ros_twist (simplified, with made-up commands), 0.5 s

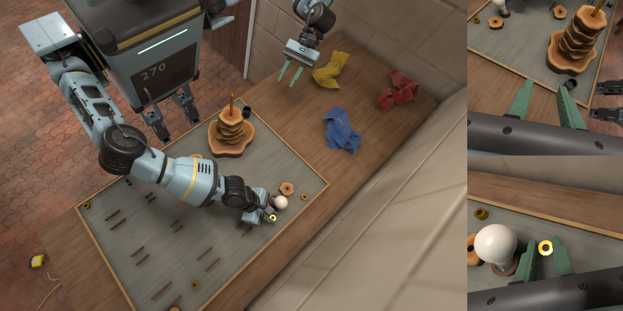R 725 -31 32, 61 36 -71, 51 -86 1, 21. L 416 290 203, 19 -68 -70, -96 -27 0, 36. Base. Camera 706 -228 794, -29 29 -91, 64 76 4

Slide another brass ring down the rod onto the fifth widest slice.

right_twist: {linear: {x: -0.080, y: -0.009, z: 0.126}, angular: {x: 0.00, y: 0.00, z: 0.22}}
right_gripper: {position: 0.000}
left_twist: {linear: {x: 0.000, y: 0.000, z: 0.000}, angular: {x: 0.00, y: 0.00, z: 0.00}}
left_gripper: {position: 0.036}
cmd_vel: {linear: {x: 0.000, y: 0.000}, angular: {z: 0.000}}
